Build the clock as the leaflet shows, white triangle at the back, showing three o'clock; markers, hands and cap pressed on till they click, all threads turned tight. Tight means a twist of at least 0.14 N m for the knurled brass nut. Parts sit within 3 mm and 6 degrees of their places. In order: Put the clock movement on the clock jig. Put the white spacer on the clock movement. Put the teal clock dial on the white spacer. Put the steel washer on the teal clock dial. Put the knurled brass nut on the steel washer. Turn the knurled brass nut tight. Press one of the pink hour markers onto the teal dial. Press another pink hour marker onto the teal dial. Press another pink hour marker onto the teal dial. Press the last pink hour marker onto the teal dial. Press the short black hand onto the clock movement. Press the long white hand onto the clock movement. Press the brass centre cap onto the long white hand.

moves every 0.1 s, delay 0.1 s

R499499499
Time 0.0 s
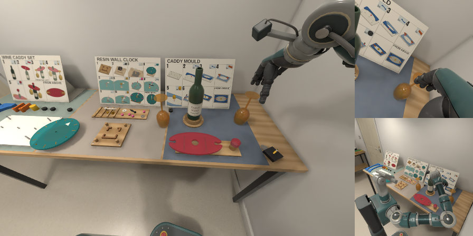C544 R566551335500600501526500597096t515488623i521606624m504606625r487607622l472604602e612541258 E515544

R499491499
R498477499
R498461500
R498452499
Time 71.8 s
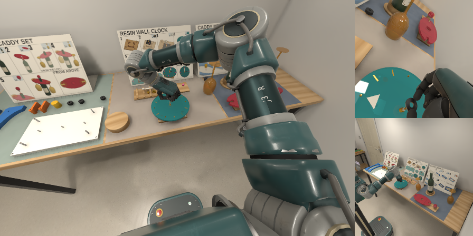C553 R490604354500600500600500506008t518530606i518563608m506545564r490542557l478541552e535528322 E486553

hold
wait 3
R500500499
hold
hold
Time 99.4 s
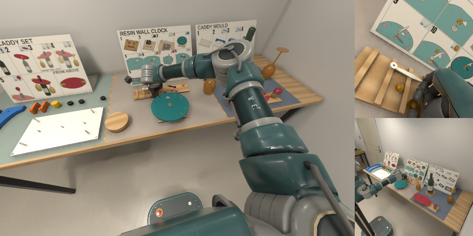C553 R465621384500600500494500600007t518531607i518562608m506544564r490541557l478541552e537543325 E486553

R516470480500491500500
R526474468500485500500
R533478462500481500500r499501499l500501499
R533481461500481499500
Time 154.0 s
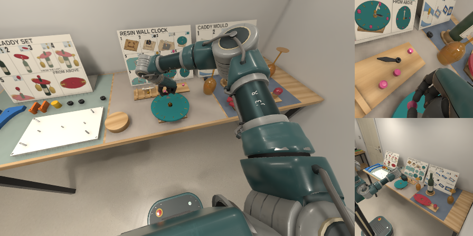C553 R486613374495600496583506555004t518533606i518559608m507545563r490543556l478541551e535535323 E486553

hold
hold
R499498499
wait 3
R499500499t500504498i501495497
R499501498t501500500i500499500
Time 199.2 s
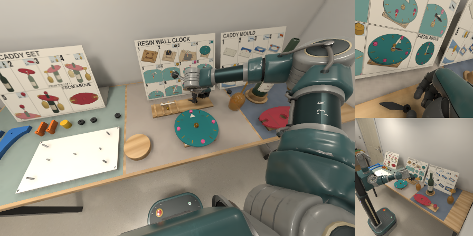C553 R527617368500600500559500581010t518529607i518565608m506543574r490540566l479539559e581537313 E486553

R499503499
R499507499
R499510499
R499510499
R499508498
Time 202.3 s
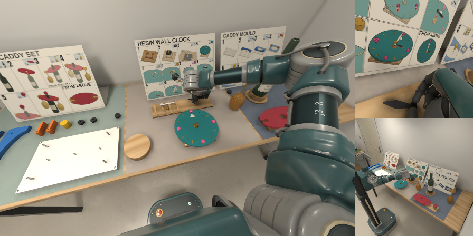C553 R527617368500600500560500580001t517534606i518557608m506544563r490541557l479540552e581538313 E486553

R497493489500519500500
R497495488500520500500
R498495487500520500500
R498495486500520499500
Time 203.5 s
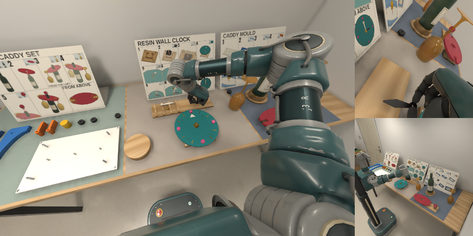C553 R525610353500600501600500509002t518534606i518557608m506545562r490542556l478542551e569536318 E486553

R497494487500519500500
R498496487500520500500
R498496487500520500500
R498496487500519500500e496495500
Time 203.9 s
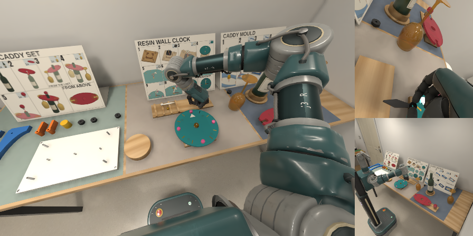C553 R524608348500600500598500481002t518534606i518557608m506545562r490542556l478542551e567533318 E486553

R498496486500519500500e495490499
R498495487500520500500e498493499
R498496487500520500500e502499499
R498497488500520500500e503501499
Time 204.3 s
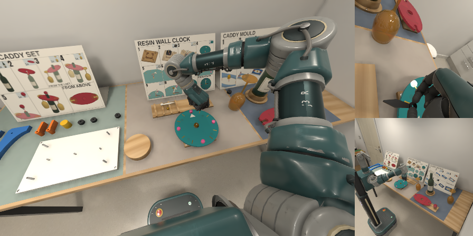C553 R524607343500600500589500454002t518534606i518557608m506545562r490542556l478542551e566531318 E486553

R498497487500519500500
R498496487500519500500
R498496487500520500500
R498497487500520500500
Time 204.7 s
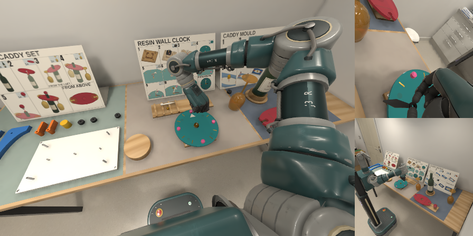C553 R523605338500600500570500428002t518534606i518557608m506545562r490542556l478542551e569531317 E486553

R498497487500519500500
R498497487500519501500
R497497487500520501500
R498497487500520500500
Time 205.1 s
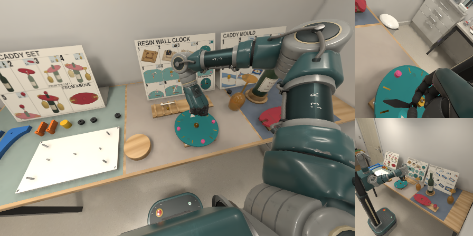C553 R522604333500600500547500412002t518534606i518557608m506545562r490542556l478542551e573531315 E486553

R498497487499519500500
R498497486499519500500
R497497487500520500500
R498497487500520500500
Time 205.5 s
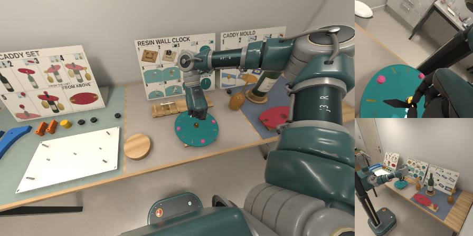C553 R522603328500600500524500403002t518534606i518557608m506545562r490542556l478542551e577532313 E486553

R498498487500520500500
R498499488500518500500t499505497r500501499l500500499
R499503491500512500500
R499506495500506501500
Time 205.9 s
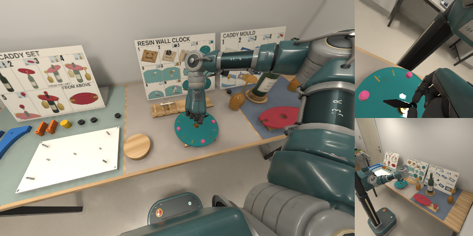C553 R521602323501600500493500400002t518534606i518557608m506545562r490542556l478542551e584532309 E486553

R499506497
hold
hold
hold
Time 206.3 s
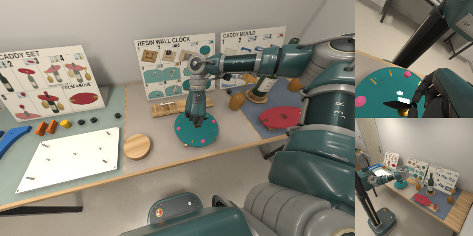C553 R521604322500600500490500400002t517534606i518557608m506545562r490543555l478542551e585533309 E486553

R499500499500502499500
R498502499500505499500
R497505499500506499500
R498506498500504499500
R499506498
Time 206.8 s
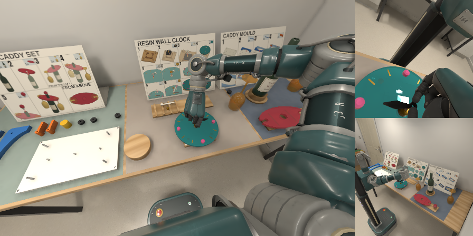C553 R520605322501600499485499401002t517534606i518557608m506545562r490543555l478542551e585534309 E486553

R499505499
R500505499
R500505499
R500506499
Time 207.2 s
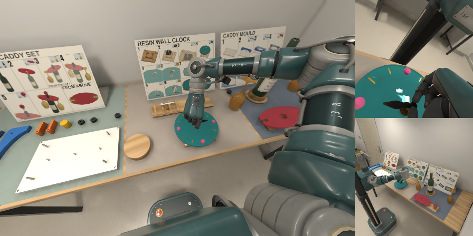C553 R520608322501600499484499401002t517534606i518557608m506545562r490543555l478542551e585535309 E486553

R499506499
R499505499
R499503499
R500498499
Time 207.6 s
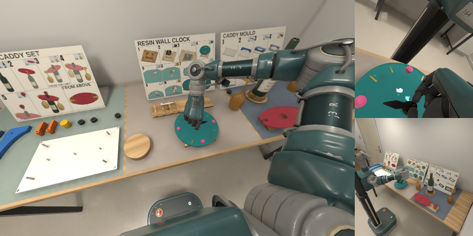C553 R520610322501600499484499401002t517534606i518558608m506545562r490543555l478542551e585536310 E486553

hold
hold
hold
hold
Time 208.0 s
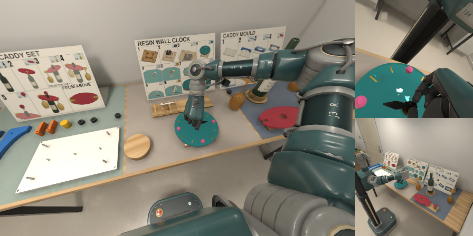C553 R520610322501600499484499401002t517534606i518558608m506545562r490543555l478542551e585536310 E486553

hold
R499500499
R499502499
R499503499
hold
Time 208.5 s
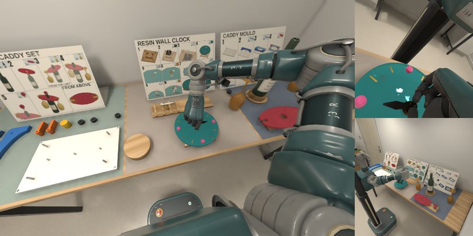C553 R520610322501600499484499401002t517534606i518558608m506545562r490543555l478542551e585536310 E486553

Rt500504498i501493496
hold
hold
R500500498501501501500t501505498i502492496
R500500498501502501500t501508496i502490494r500500501l500500501
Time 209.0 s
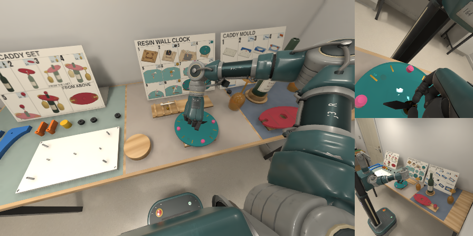C553 R520611322501600499484499401002t517534606i518558608m506545562r490543555l478542551e585536310 E486553

Rt501509496i502489494
R500501499t501510495
Rl501500500
R499502499
hold
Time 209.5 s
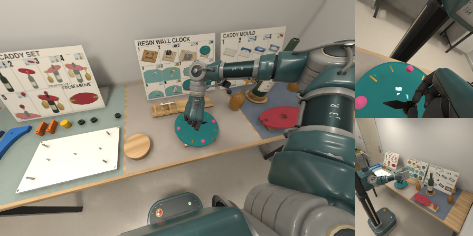C553 R520611322500600500482500402002t517534606i518557608m506545562r490543556l478542551e586536309 E486553

hold
R499502499500499500500
R500502499500498500500
hold
R500503499
R499504499
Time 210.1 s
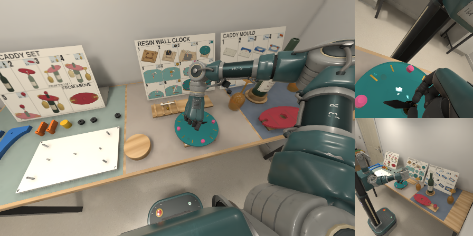C553 R520611322500600500484500401002t518534606i518557608m506545562r490543556l478542551e585536310 E486553

R499506499
R500508499
R500509499
R500509499
hold
R500503499
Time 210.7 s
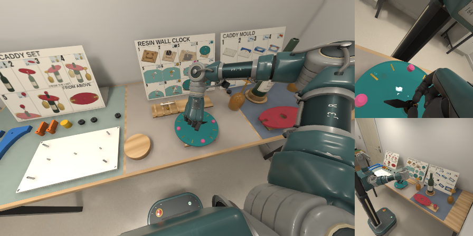C553 R520612323500600500484500401002t518534605i518558607m506545562r490543556l478542551e585537310 E486553

R500499499
R500497499
R500496499
hold
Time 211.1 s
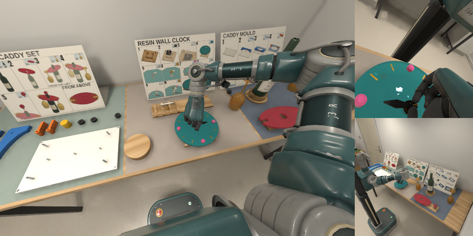C553 R520611322500600500484500401002t518534606i518557608m506545562r490543556l478542551e585537310 E486553

R499497498
hold
hold
hold
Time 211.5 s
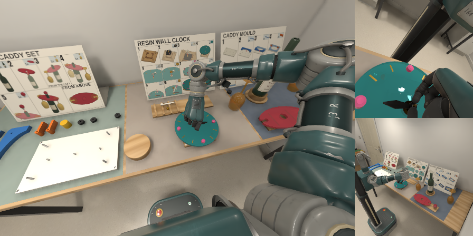C553 R520611322500600500484500401002t517534607i518557609m506545562r490543556l478542551e586536309 E486553

R499500499t501508496i502492495r500500499
R499501499t500503499i500497499r500500499
Rt500499500i500501500r500500501
R500499499t500498500r500500501
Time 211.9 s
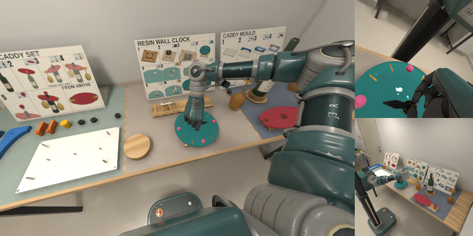C553 R520611322500600500484500401003t517533607i518557609m506545562r490543556l478542551e585537310 E486553

Rt500497500i500503500
Rt500497500i500503500
Rt500495500i499507500m500499502r500500501l500499501
Rt500497500i499506499m500499505r500500503l500499504
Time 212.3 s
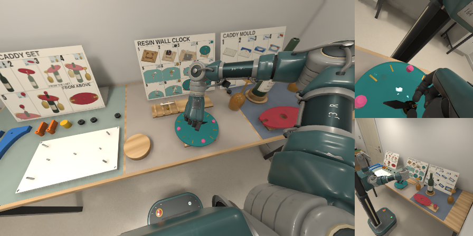C553 R520611322500600500484500401007t517530607i518560609m506545562r490543557l478542551e586536309 E486553

Rt500499500m500499506r500500504l500499503
R499498499m500500506r500500504l501499506
R496490502m500500506r500498505l501499504
R490483507500501500500m500499505l501499504
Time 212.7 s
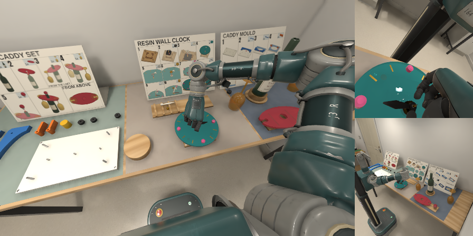C553 R520610322500600500484500401011t517528607i517565608m506544569r490542561l478540556e585536309 E486553

R478486517500503500500m500499504r500498503l500500502
R468495526500504500500m500500502r500500502l500500501
R462501532500505500500
R461502533500505500500r500500501e457502520
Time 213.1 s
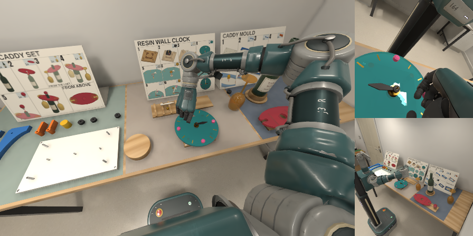C553 R510606331500600499480499402011t517528607i517566608m506543574r490540565l479539559e578535314 E486553

R462503533501506500500
R462503532501506500500
R462506532501505500500
R462508532501505500500
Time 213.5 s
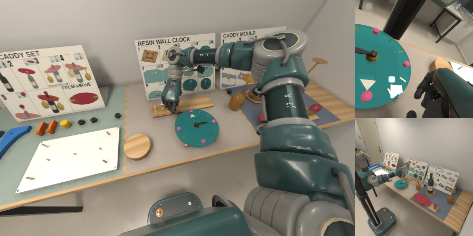C553 R495607345500600499471499404011t517528607i517566608m506544574r490540566l479539559e560537321 E486553

R464508530501505500500
R468507527501504500500
R475507521501503501500
R482508514501502501500
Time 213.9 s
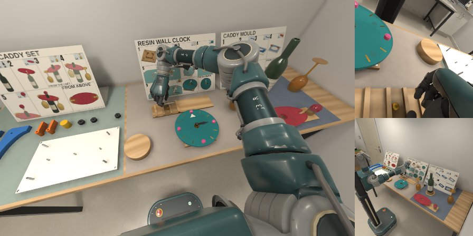C553 R480611358500600499465499406011t517528607i517566608m506544574r490540566l479539559e537545325 E486553

R491509507501502500500
R497509502
R500506499
hold
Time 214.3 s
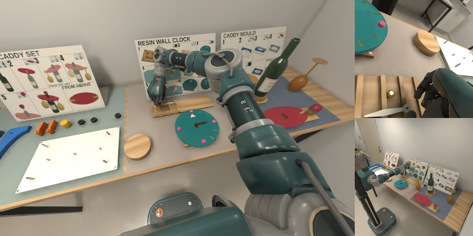C553 R478614361500600499463499407011t517528607i517566608m506544574r490540566l479539559e533548325 E486553

hold
hold
R500503498
R500507498
R500510498
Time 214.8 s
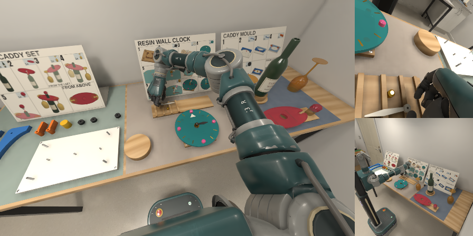C553 R478615360500600500464500407011t517528607i517566608m506544574r490540566l479539559e534549325 E486553

R499510498
R499509498
R499505498
R500502499
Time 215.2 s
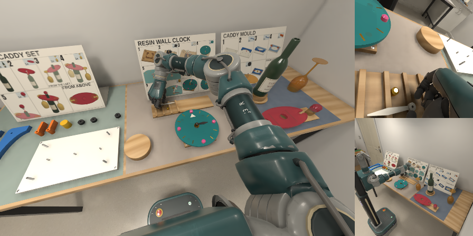C553 R478619360500600500464500407011t517528607i517566608m506544574r490540566l479539559e533551325 E486553

hold
Rt500503500i500497500
Rt500505500i501495500
hold
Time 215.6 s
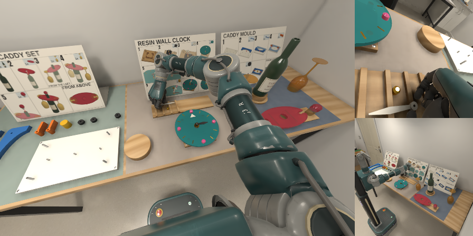C553 R478620360500600500464500407010t517529607i517565608m506544574r490540566l479539559e533551325 E486553

Ri500500499
Ri500502500
Rt500501500
Rt500502499
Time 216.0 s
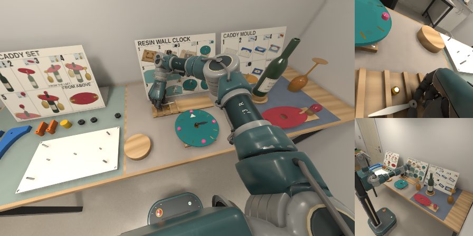C553 R478620360500600500464500407005t517534607i518563607m506544574r490540566l479539559e533551325 E486553

R499500498t500503500
Rt500503500
hold
hold
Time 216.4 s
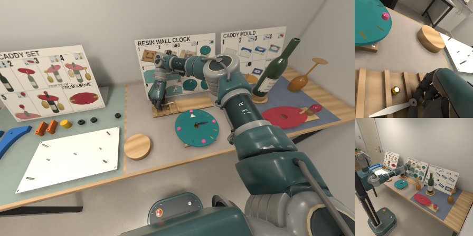C553 R478620360500600500463500407002t518537606i518564608m506544574r490540566l479539559e533551325 E486553

hold
hold
Rt500499500
Rt500498499i500497499
Rt500501498i500495498m500500497r500500497l500500498
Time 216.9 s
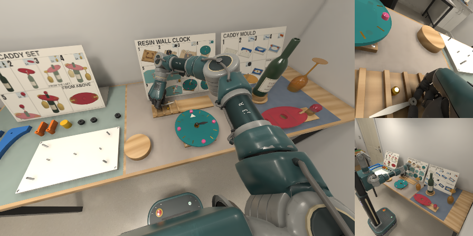C553 R477620360500600500464500407002t518537606i518564608m506544574r490540566l479539559e533551325 E486553

Rt501503498i501494498l501500497
Rm500500497r500500497
Rt500498501i500500501m500500503r500500502l500500502
Rm500500502
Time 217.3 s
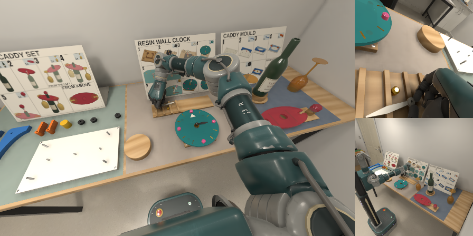C553 R477620360500600500464500407000t518538605i519560607m506544571r490540563l479539557e533551325 E486553

Rt500500499i500497499m500500499r500501500l500501500
Rt500502499r500500497l501500497
Rt500503499i500496499m500500497r500500497l501500497
Rt500501500i500499500m500500497r500500497l500500498
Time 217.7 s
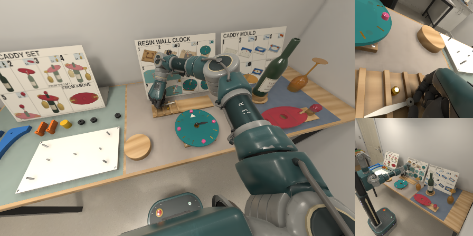C553 R477620360500600500464500407000t518537605i519558606m507544571r490541564l479540557e533551325 E486553

Rt500499502i500500502m500500504r500500503l500499503
Rt500501502i500497502
R500499499
R500499499t500504500i501495500
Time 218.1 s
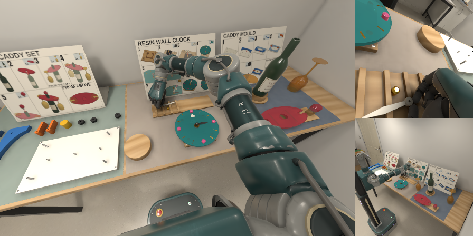C553 R477620360500600500464500407000t518538606i519557608m507543573r490540564l479539558e533551325 E486553

Rt500504500i501496500
Rt500501499i500498499
Rt500503498i500496498m500500498r500500499l500501499
Rt501505496i501494496m500500497r500500497l501500497
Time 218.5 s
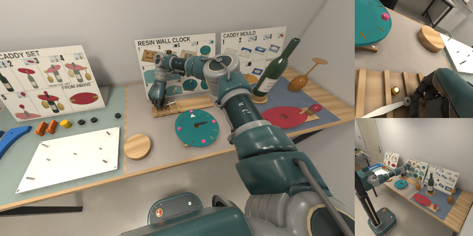C553 R478620360500600500464500407000t518540606i519552608m507544574r490540565l479539559e533551325 E486553

Rm500500497l501500497
Ri501495497m500500497r500500497l501500497
Rt500504498i500496498m500500497r500500497l501500497
Rt500502499i500498499l500500498
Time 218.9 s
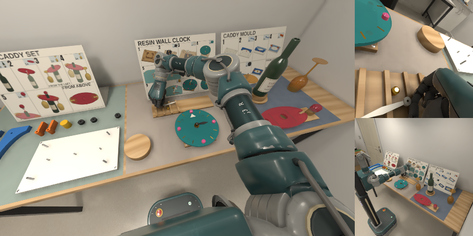C553 R478620360500600500464500407000t518541606i519552608m507544570r491540562l479539556e533551325 E486553

Rt500500499i500500499
Rt500495501i499506500m500500502r500500502l500500502
R500492499t500490502i499512500l500501504
R500482499t500489501i499512501
R499481498i499508500m499500502r499500502l500500503
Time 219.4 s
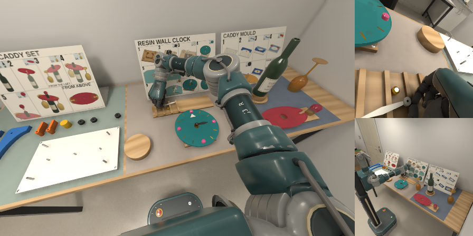C553 R478619360500600500464500407000t518536606i518557607m507544571r491540562l479539556e533551325 E486553

Rm499500503
Rr500500502
R500500499m500500502r500500502l500500501
hold
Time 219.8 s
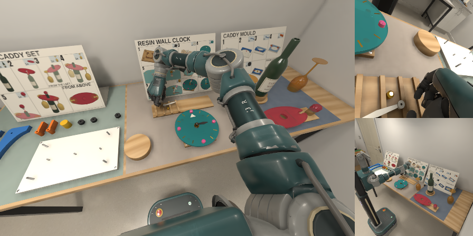C553 R478614360500600500463500407010t518529607i518565608m506544573r490540564l479539559e534548325 E486553

hold
hold
R499500498
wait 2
R506501496
R511503493
R510505495
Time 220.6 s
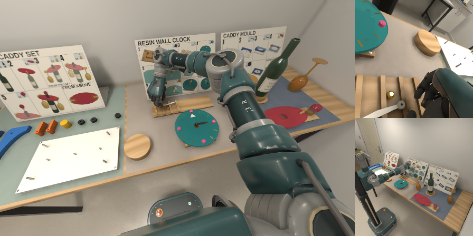C553 R478615360500600500464500407011t518529607i518566608m506543574r490540566l479539560e535548325 E486553

R504506497
R499508498
R499509499
R499507499
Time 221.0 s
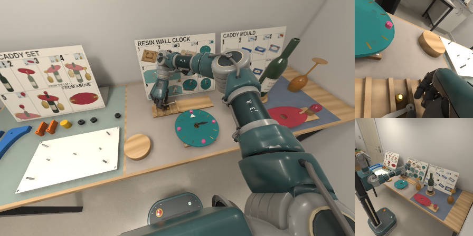C553 R481617359500600500463500407011t518529607i518566608m506543574r490540566l479539560e538549325 E486553

R500504498
R499502498
hold
hold
